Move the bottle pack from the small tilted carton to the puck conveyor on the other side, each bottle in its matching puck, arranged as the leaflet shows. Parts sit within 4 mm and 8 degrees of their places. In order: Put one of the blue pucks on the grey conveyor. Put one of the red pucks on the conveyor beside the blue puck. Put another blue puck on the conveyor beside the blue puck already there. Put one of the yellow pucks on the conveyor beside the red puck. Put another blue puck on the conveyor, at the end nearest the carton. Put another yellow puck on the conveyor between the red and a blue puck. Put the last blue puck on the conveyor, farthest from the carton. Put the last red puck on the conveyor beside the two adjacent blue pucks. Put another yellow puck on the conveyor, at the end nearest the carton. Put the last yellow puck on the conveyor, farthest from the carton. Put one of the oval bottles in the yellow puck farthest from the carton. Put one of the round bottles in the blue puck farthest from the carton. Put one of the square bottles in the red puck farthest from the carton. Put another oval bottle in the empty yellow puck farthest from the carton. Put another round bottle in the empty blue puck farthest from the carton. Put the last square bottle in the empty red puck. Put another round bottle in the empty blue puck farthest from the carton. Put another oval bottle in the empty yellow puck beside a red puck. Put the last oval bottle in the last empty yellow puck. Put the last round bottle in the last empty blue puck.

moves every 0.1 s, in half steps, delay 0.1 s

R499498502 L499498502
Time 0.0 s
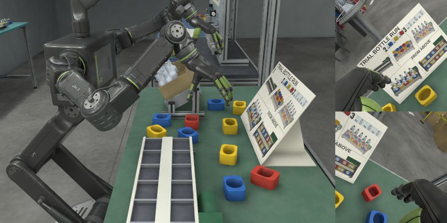C523 R529593491499600500598501478096t515488623i521606624m504606625r487607622l472604602e453587462 L536579590499600501402499522096t515512623i521394624m504394625r487393622l472396602e502557667

hold
Ri501500500r500489501l500498501 L497498500
Ri502500500m501500500r500458494l502476507
Ri502500500m502500500r502437467l506446496
Rm502500500r503450448l507440468
Rl505463455
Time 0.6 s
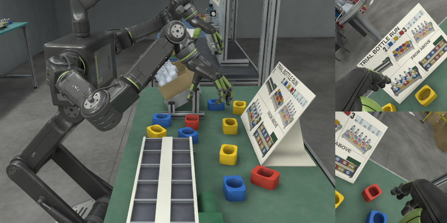C523 R529593491499600500598501478096t515488623i523605624m505606625r488561613l474575609e453587462 L536579590499600501402499522096t515512623i521394624m504394625r487393622l472396602e502557667

Rl501490465
Rl500500486
Rt500501500i500499500m500499500r500501495l500501494
R494502508t500512501i500485501m500488500 L497492510
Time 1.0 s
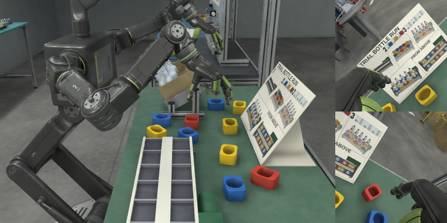C523 R529593491499600500598501478096t515488623i523606624m506606625r490539571l478538563e453587462 L536579590499600501402499522096t515512623i521394624m504394625r487393622l472396602e502557667

R491508518497500500500 L495486522500498497500
R485528534494500501500t500514501i501488500m500488500 L491484547499494494500
R480556551492502501500t500505500m500495500 L486486576499490492500
R491578562488502503500t500505500i500498500m500495500 L483492596499488489500
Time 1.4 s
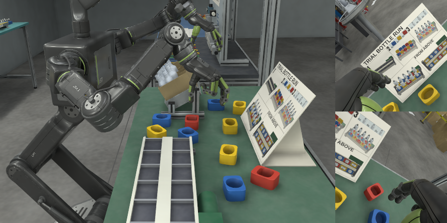C523 R527596495499600498598501478077t515501624i523590625m506594625r490540566l479539560e453589462 L536577594501600501402501520096t515512623i521394624m504394625r487393622l472396602e500557670

R512588568485502503500t500505500i500497500m500498500 L482496606500488487500
R540588565482504503500t500513500i499494500m500495499r500500498l500500498 L483500609500486487500
R565582559482504503500t500501500i500501500m500498500r500500499l501500500e559510554 L482500606498484486500
R579576552482502503500t500497500i500502500r500500501 L481500605498484486500
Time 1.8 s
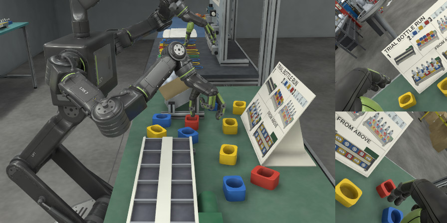C523 R530614508496599487597500475064t515509625i524586625m506589625r490540566l478539559e460596469 L532576616511599500401511511096t515512623i521394624m504394625r487393622l472396602e489562688

R582574545482502503500t500494500r500500501l500500501 L481500605501484486500
R573578537485502503500i500501500 L481498605501484486500
R557582528487502500500 L480498602500484487500
R534572515491502498500e521510537 L480500599500486487500
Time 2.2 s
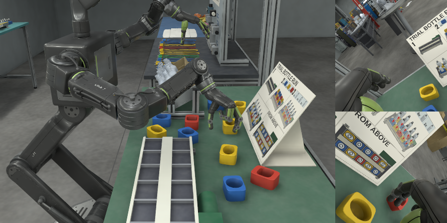C523 R547632518492596474596501474067t515506625i524588625m506588625r490540566l479539560e473598484 L530576640522598502402522498096t515512623i521394624m504394625r487393622l472396602e472570703

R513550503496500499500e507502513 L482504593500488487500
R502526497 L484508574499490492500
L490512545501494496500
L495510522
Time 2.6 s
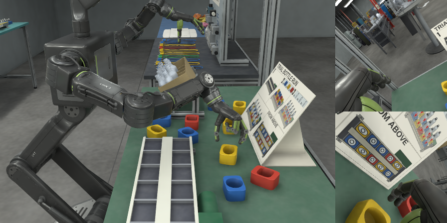C523 R552644520492595470596500473068t515506625i524588625m506588625r490540566l479539560e475599489 L526578660530595503405530489096t515512623i521394624m504394625r487393622l472396602e452577711

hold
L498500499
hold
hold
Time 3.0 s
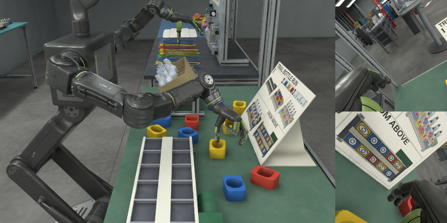C523 R552644520492595470596500473068t515506625i524588625m506588625r490540566l479539560e475600489 L526579663530595504405531489096t515512623i521394624m504394625r487393622l472396602e448578712

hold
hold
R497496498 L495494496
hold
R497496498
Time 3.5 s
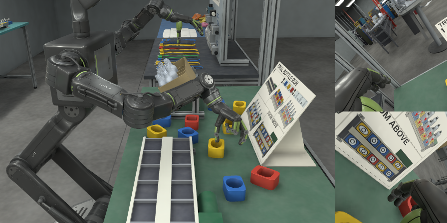C523 R552644520492595470596500473068t515506625i524588625m506588625r490540566l479539560e475600489 L526579663530595504405530488096t515512623i521394624m504394625r487393622l472396602e448578712

hold
hold
R497484500
R492468504
R477454520
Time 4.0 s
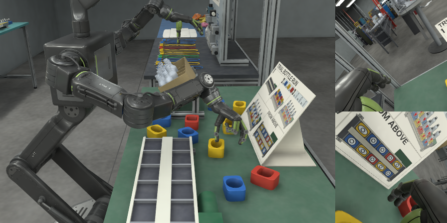C523 R551643520492595470596500473068t515506625i524588625m506588625r490540566l479539560e475599488 L526579663530595504405531489096t515512623i521394624m504394625r487393622l472396602e448578712

R459452542502496501500e507466498
R439466564509480502500e497474485
R422482576516462502500
R415494581520448503500
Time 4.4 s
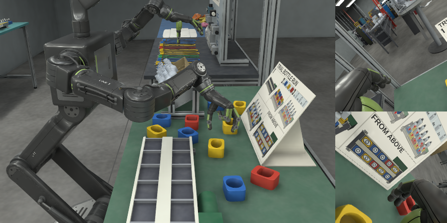C523 R544634529494596472598501479068t515506625i524588625m506588625r490540566l479539560e476594487 L526579663530595504405531488096t515512623i521394624m504394625r487393622l472396602e448578712

R416498584525442504500
R417502582526440506500
R422510579525442504500
R437530563520452503500
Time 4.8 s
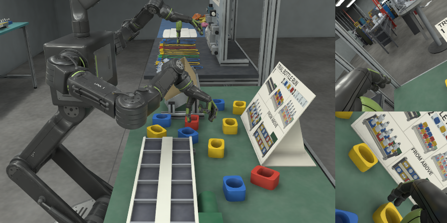C523 R526634548500599487598503521068t515506625i524588625m506588625r490540566l479539560e470597480 L526579663530595504405531489096t515512623i521394624m504394625r487393622l472396602e448578712

R456546542516464502500
R478548521512478502500e478540493
R492536507507488501500
R497520500
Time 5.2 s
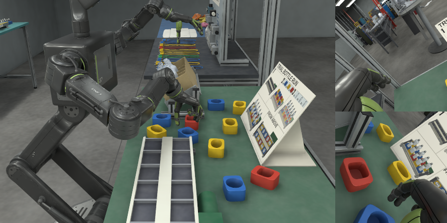C523 R517642558501600499588500547068t515506625i524588625m506588625r490540566l479539560e465604477 L526579663530595504405531489096t515512623i521394624m504394625r487393622l472396602e448578712

hold
hold
hold
R502506494
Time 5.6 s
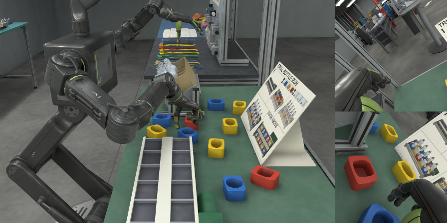C523 R517645558500600500587500549068t515506625i524588625m506588625r490540566l479539560e464606477 L526579663530595504405531489096t515512623i521394624m504394625r487393622l472396602e448578712

R506516492500498503500
R506532492
R504542495
R500538497
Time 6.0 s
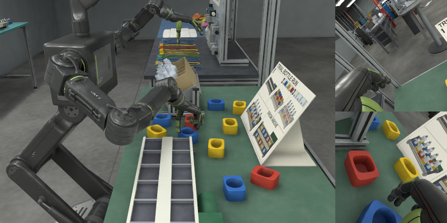C523 R518650557499600500587501550068t515506625i524588625m506588625r490540566l479539560e463607477 L526579663530595504405531488096t515512623i521394624m504394625r487393622l472396602e448578712

R498524499
R498512499
R498502499
hold
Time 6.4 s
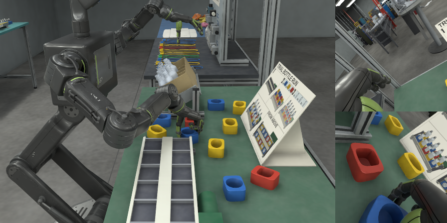C523 R518655557499600500587501550068t515506625i524588625m506588625r490540566l479539560e462610477 L526579663530595504405531489096t515512623i521394624m504394625r487393622l472396602e448578712

hold
Rt500511500i500488500m500488500
hold
Rt500511500i500489500m500489500
Rt500504500i500501500m500500499
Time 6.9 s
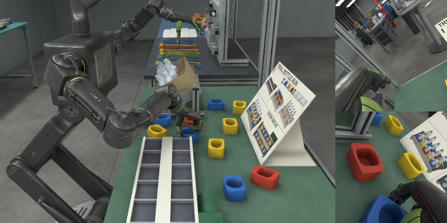C523 R518655557499600500587501550056t515510625i524581626m506581626r490540566l479539560e462610477 L526579663530595504405531489096t515512623i521394624m504394625r487393622l472396602e448578712

Rt501514498i499497499m500497498r500500497l500500498
Rt502523497i499492499m500492498l501500497
R498490499t501522497i499489499m500489498r500500497
R501474498502500501500t501523496i499486498m500486497r500500497l501501497
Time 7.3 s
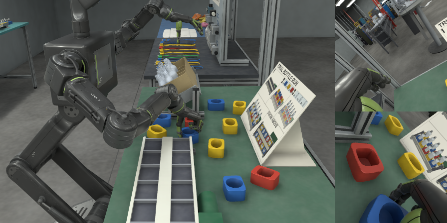C523 R518655557499600500587501550054t515513624i524582625m506582625r490540564l479539557e462610477 L526579663530595504405531489096t515512623i521394624m504394625r487393622l472396602e448578712

R503446505509504505500r500500497
R502418517524510511500r500500497l500500498
R495402532541514520500t501524496i499487499r500500497l500500498
R484400543554518528500
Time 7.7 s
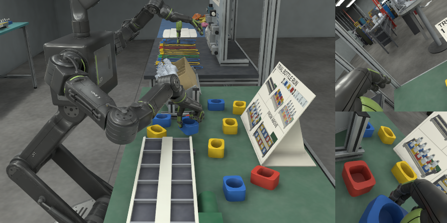C523 R518642560493599513589500545054t515512624i524580625m506581625r490540560l479540555e464606476 L526579663530595504405531489096t515512623i521394624m504394625r487393622l472396602e448578712

R478402547562520534500i499488499r500501498l500501498
R476406543565520537500
R480406535565518537500
R483402528564518538500t502524496r499501498l500501499
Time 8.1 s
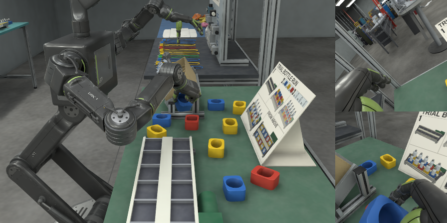C523 R514620572476578558594505532054t515512624i524580625m506581625r491541558l479541552e463607476 L526579663530595504405531489096t515512623i521394624m504394625r487393622l472396602e448578712

R488402518563518540500
R493402509563518543500
R498402499563516543500r500502499l500500499
R503400490563516543500
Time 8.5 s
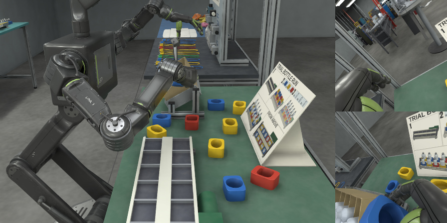C523 R512597577469533589595521525054t515512624i524580625m506581625r490541556l478542551e460611476 L526579663530595504405531489096t515512623i521394624m504394625r487393622l472396602e448578712

R508402481562514544500
R512406472561514546500
R520410459561512546500
R523416449561512546500
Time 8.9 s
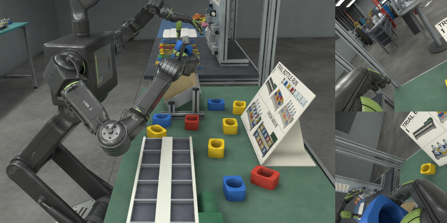C523 R515575572478480595587539529054t515512624i524580625m506581625r490543556l478542551e457616476 L526579663530595504405531489096t515512623i521394624m504394625r487393622l472396602e448578712

R526424442561512546500
R529430434561510546500
R532436428561508546500
R534446422561508546500
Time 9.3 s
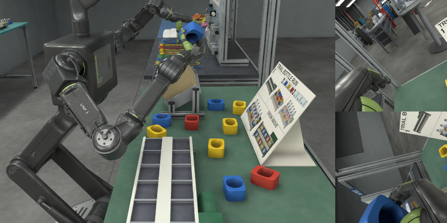C523 R522557558500436576574551543054t515512624i524580625m506581625r490543556l478542551e454619475 L526579663530595504405531489096t515512623i521394624m504394625r487393622l472396602e448578712

R536458413564508545500
R537466409564506545500
R527478427548504536500
R510490465523502516500
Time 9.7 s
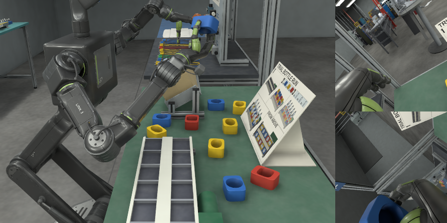C523 R532547538529413540560549563054t515512624i524580625m506581625r490543556l478542551e449618471 L526579663530595504405531489096t515512623i521394624m504394625r487393622l472396602e448578712

hold
R500498500
R498498499500500500500
R507498478514502511500
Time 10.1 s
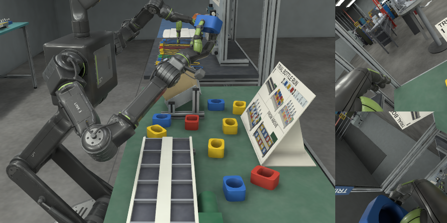C523 R533547536533412535559548565054t515512624i524581625m506581625r490543556l478542551e448616469 L526579663530595504405531488096t515512623i521394624m504394625r487393622l472396602e448578712

R522496441539504528500
R530498411557504540500t503524496m499488498
R531508400563504543500
R531522400565506544500
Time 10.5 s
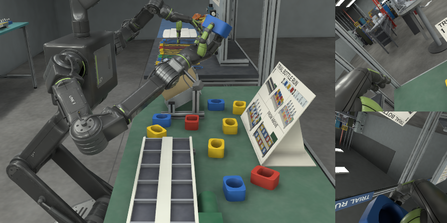C523 R538547521552415506551537577054t516512624i524581625m506580625r490543556l478542551e443605461 L526579663530595504405531489096t515512623i521394624m504394625r487393622l472396602e448578712

R527532404566506542500
R522540408564508541500
R518548412564508541500
R512556418566508539500
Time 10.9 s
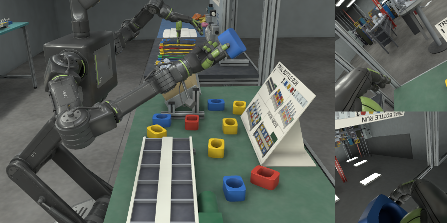C523 R545556499574442466548511587054t517512625i523581625m506580625r490543556l478542551e436597455 L526579663530595504405531489096t515512623i521394624m504394625r487393622l472396602e448578712

R505564423566508539500t500525496
R500572429566510539500
R494574434564512538500 L497498500
R488580442566514539500
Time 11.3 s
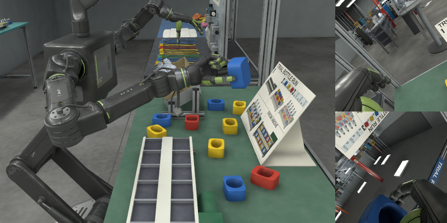C523 R546573481581489443555483582054t516512625i523581625m506580625r490543556l478542551e430594452 L526579663530595504405531489096t515512623i521394624m504394625r487393622l472396602e448578712

R479582450566514539500
R471584459564516538500t499524496
R465586464564518538500
R457584474563520540500
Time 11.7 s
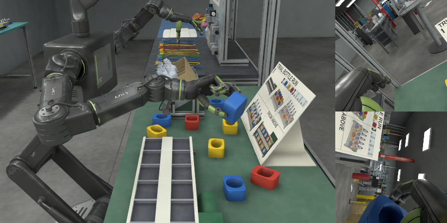C523 R541594471570540441571465561054t516512624i523581625m506580625r490543556l478542551e424592450 L526579663530595504405531489096t515512623i521394624m504394625r487393622l472396602e448578712

R451582481563522540500
R445580489562524541500
R437576496559524542500
R429572502556526545500
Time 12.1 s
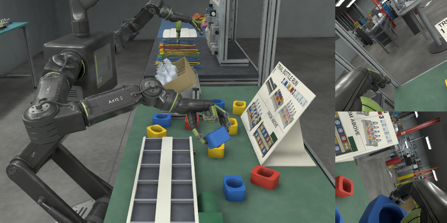C523 R529614468543582461590467530054t515512624i523580625m506580626r490543556l478542551e418590449 L526579663530595504405531489096t515512623i521394624m504394625r487393622l472396602e448578712

R423566507555528546500
R424556511549526544500
R433546513540522537500
R453534511527516527500
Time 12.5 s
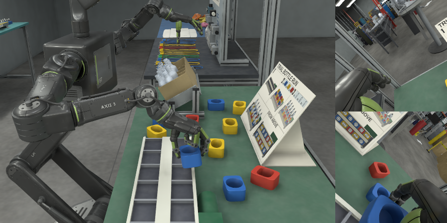C523 R511629471509599492600491502054t515512624i523580625m506580626r490543556l478542551e412588448 L526579663530595504405531489096t515512623i521394624m504394625r487393622l472396602e448578712

R479524504
R497516500
R500508500
hold
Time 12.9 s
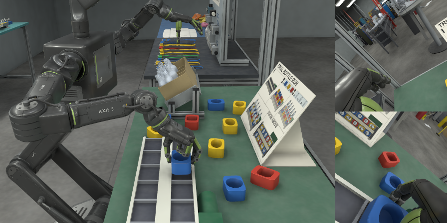C523 R507634473500600500600500497054t514512624i523581625m506581626r490543556l478542551e410588448 L526579663530595504405531489096t515512623i521394624m504394625r487393622l472396602e448578712

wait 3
R502496501
Re503494500
R502498501
hold
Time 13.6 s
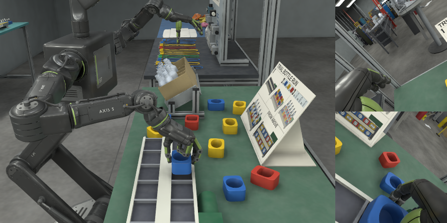C523 R507634473500600500600500497054t514512624i523581625m506581626r490543556l478542551e411588448 L526579663530595504406531489096t515512623i521394624m504394625r487393622l472396602e448578712

hold
hold
R500510497499500502500
R499520494
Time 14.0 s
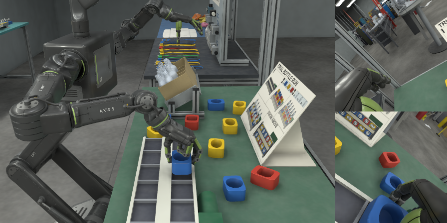C523 R507634473500600500600500497054t514512624i523581625m506581626r490543556l478542551e411587448 L526579663530595504405531489096t515512623i521394624m504394625r487393622l472396602e448578712

R501522496
R500518497
R500514500
R499510502
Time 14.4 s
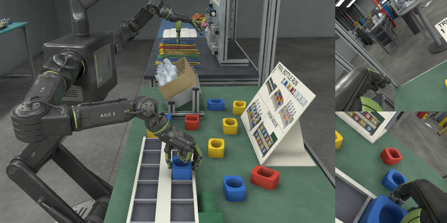C523 R507639472500600500600500497054t514512624i523580625m506581626r490543556l478542551e411588448 L526579663530595504405531489096t515512623i521394624m504394625r487393622l472396602e448578712

R499504502
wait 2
R498502499t501512499i500494500m500494499
Rt501500500i500499500m500499500
Rt500498500i500502500m500502500
Rt500496500i500504500m500504500
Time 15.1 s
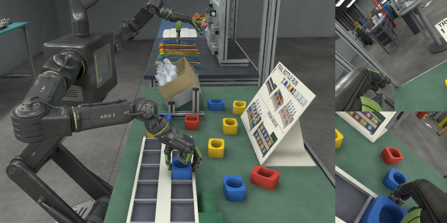C523 R507640472500600500600500497056t515511624i524581626m506581626r490543556l478542551e411589448 L526579663530595504406531489096t515512623i521394624m504394625r487393622l472396602e448578712

Rt500494500i500507500m500508500r500499502l500499501
Ri500506500r500497503l501498505
Rt500497500i500503500m500503500r500498506l500499504
Rr500499504l501498504
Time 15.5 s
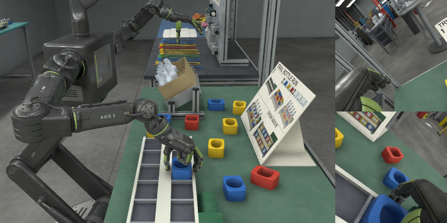C523 R507640472500600500600500497069t514505624i524588626m506589626r490541558l478540554e411589448 L526579663530595504405531489096t515512623i521394624m504394625r487393622l472396602e448578712

R500490500t501500500l501499504
R500476500r500500502l501499504
R502464507r500500502
R502456520t500501500r500500502
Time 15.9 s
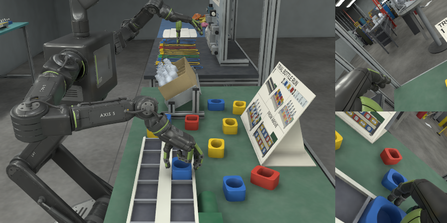C523 R507637472500600500600500497069t515505624i524588626m506589626r490540563l479539558e411588448 L526579663530595504405531489096t515512623i521394624m504394625r487393622l472396602e448578712

R505464545503502500500r500500502
R510482574504502501500r500500502
R511496596507502501500r500500502
R513502602508502499500e560520512
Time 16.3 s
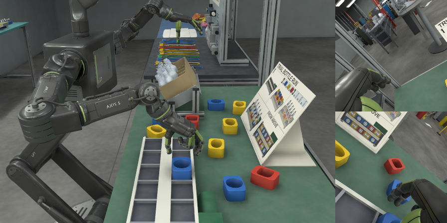C523 R509632484500600502600501496069t515505624i524588626m506589626r490540565l479539559e416589449 L525579663530595504406531489096t515512623i521394624m504394625r487393622l472396602e448578712

R515506604508502499500e563524514
R513506602508502499500e569528522
R512506604508502499500e573528527
R512506604508502499500
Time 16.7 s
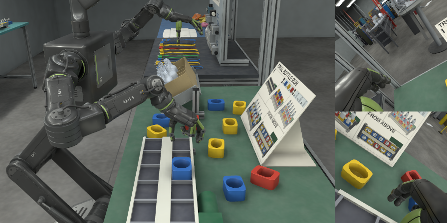C523 R512633507500600508600500494069t515505624i524588626m506589626r490540566l479539559e430595452 L526579663530595504405531489096t515512623i521394624m504394625r487393622l472396602e448578712

R512506604508502499500
R512508601510504500500
R513506602511504499500
R512506601510502497500
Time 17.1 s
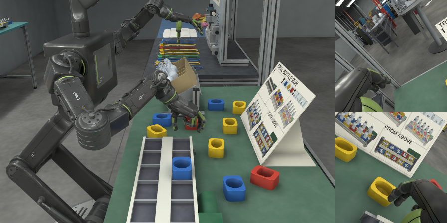C523 R515635530501599515600500491069t515505624i524588626m506589626r490540566l479539559e446602461 L526579663530595504405531488096t515512623i521394624m504394625r487393622l472396602e448578712

R510506603510502497500e568522562
R512506601510502497500
R513504602508502499500
R510506603510504500500
